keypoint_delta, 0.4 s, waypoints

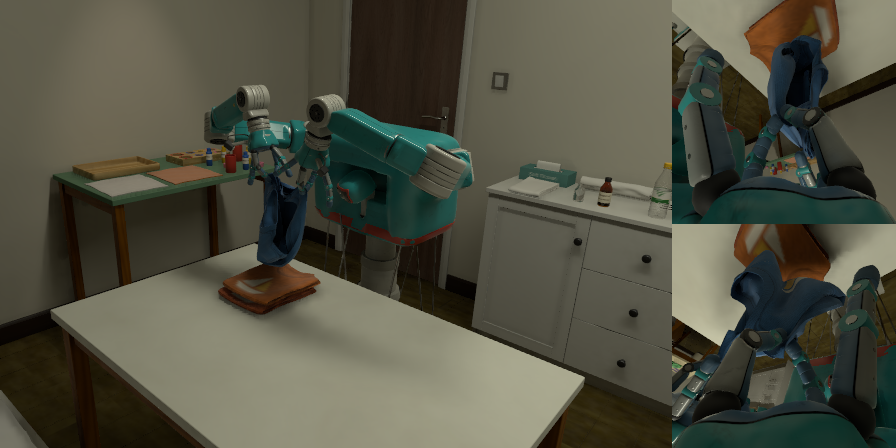R -164 362 1387, 23 94 -25, 65 4 76, 1, tips 0 -5 122, 83 0 119, 0 9 120, -75 0 122. L -68 361 1280, -24 94 24, -48 10 -87, 0, tips 0 4 123, 76 0 121, 0 -9 121, -85 0 118. Base. Camera 655, 1 33 94, 100 -3 0

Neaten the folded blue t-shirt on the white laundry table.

R501500499503501504497500497t500520485i502500498m500474481r500500500 L502499501t500478483i500500500m500528478r499500500 B501496551
